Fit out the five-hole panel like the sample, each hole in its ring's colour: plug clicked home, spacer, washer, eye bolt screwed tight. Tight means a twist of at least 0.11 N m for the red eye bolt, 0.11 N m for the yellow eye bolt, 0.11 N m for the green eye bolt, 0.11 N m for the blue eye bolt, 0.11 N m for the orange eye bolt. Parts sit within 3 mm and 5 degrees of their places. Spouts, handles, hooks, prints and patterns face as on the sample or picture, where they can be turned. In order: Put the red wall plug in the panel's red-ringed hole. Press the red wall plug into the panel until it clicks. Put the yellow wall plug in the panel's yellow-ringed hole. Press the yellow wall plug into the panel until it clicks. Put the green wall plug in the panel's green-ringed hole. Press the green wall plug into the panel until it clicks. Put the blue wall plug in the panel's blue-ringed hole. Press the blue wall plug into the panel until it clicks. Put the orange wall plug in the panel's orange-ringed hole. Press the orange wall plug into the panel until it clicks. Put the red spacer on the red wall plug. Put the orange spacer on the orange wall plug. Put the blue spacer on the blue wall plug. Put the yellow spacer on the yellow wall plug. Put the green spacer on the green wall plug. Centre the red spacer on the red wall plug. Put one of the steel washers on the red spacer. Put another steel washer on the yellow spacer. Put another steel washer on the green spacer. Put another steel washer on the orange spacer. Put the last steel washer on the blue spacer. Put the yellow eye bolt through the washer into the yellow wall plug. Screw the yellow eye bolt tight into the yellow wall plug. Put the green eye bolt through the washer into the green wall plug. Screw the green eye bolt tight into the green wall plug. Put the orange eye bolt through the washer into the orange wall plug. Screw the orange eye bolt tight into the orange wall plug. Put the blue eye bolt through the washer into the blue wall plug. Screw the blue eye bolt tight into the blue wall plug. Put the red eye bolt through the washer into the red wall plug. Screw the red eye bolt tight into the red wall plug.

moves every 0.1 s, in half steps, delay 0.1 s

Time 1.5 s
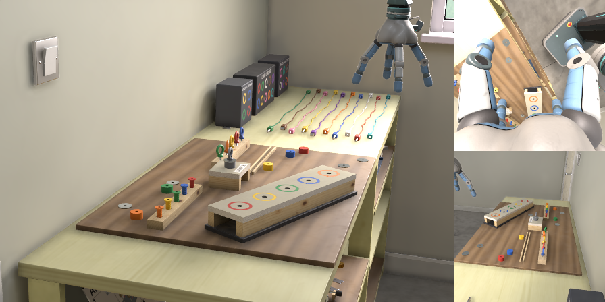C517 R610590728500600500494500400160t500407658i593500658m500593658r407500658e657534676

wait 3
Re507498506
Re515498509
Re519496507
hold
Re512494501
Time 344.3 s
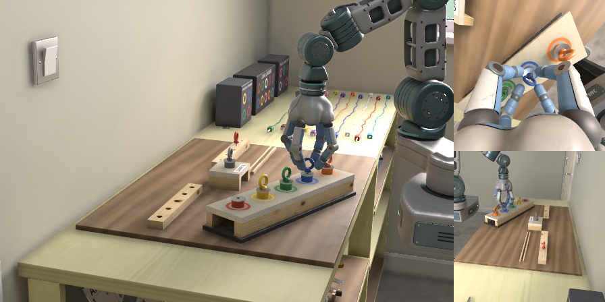C517 R550628664500600500590500455032t500475657i526500657m500526657r475500657e612528677

R500500500500466500500t500505500i496500500m500496500r505500500
Rt500501500i496500500m500496500r505500500
Rt500499500i496500500m500499500r505500500
R500500500500508500500t500499500i496500500m500501500r505500500
R500500500500532500500i496500500r505500500
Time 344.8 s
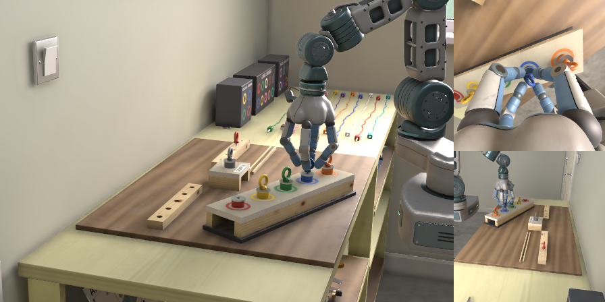C517 R550628664500600500595500468029t500476658i521500657m500524658r481500657e612528677

R500500500500558500500i496500500r505500500
R500500500500584500500i496500500r505500500
R500500500500602500500i496500500r505500500
R500500500500610500500i496500500r505500500
R500500500500612500500i496500501r501500500
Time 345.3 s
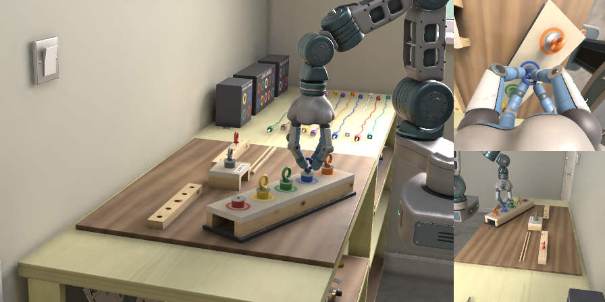C517 R550628664500600500544500410030t500476658i516500657m500524658r487500658e612527677

R501500502500612500500t500503499i497500499m500496499r504500498
R500500500499612498500t500506498i493500496m500492497r508500495
R500502500499612498500t500509496i490500493m500487494r513500492e495506504
R500500500500612500500i490500494
R502498499501612502500m500493497r510500495
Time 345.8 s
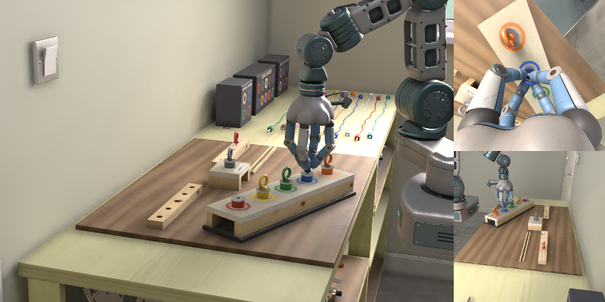C517 R550628664499600500436500423018t500481656i513500656m500518655r489500656e612528677

R500500500500612500500m500494497
R500498500500610500500i492500496r510500495
R500498500498610501500
R500498500498612501500
R500498500500612500500
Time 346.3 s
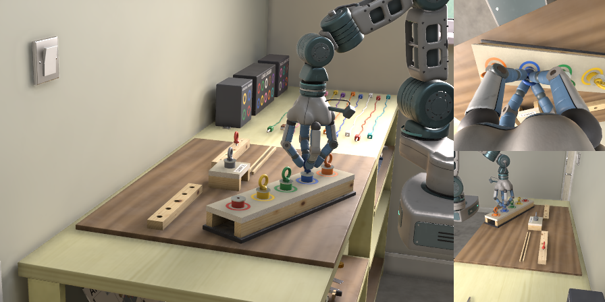C517 R550628664500600500400500506018t500481656i513500656m500518655r490500657e612528677

R499498498500612500500
R499498498500612500500
R500498500498612501500
R500498500498612501500
R500498500500612500500
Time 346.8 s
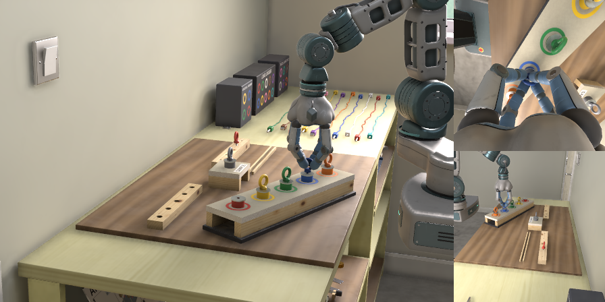C517 R550628664500600500455500589018t500481656i513500656m500518655r490500657e612528677

R499498498500612500500
R500498500500612500500
R498498501500610500500
R498498501500610500500
R500498500500610500500
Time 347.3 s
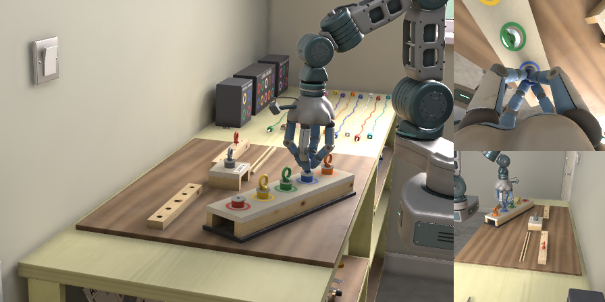C517 R550628664500600500554500584018t500481656i512500656m500518655r490500657e611527677

R500498500500596500500
R498498501500574500500
R498498501500542500500
hold
hold
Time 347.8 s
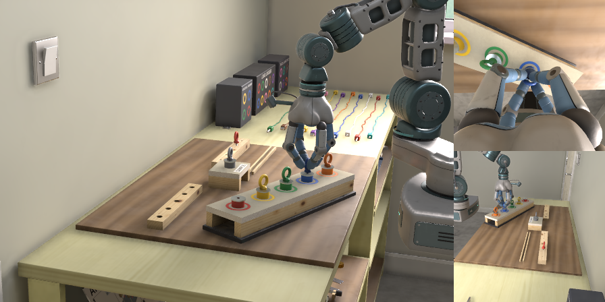C517 R550628664500600500590500543018t500481656i512500656m500518655r490500657e611527677

hold
Rt500502499i497500498m500497498r505500497
R500498500501494502500t500501500i499500500m500499500r499500500
R500498500501484502500t500498500i502500500m500502500r498500500
R500498500500468500500t500496500i504500500m500504500r496500500
R500500500500436500500t500491500i513500500m500509500r486500500
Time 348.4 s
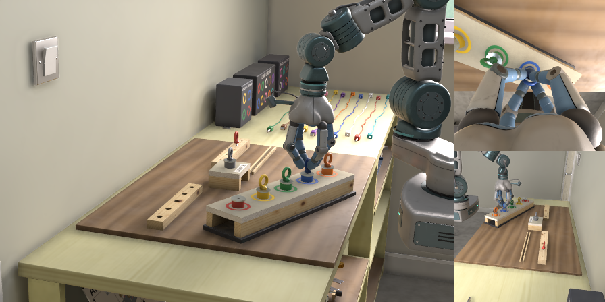C517 R550628664500600500584500554023t500478656i514500656m500521656r487500657e612527677

R500500500500406500500t500490501i514500501m500511501r483500500
R500500500502392499500t500494501i511500501m500511502r487500500
R500500500502388499500t500500501m500503502
R500500500500388500500m500498501
R500500500500388500500
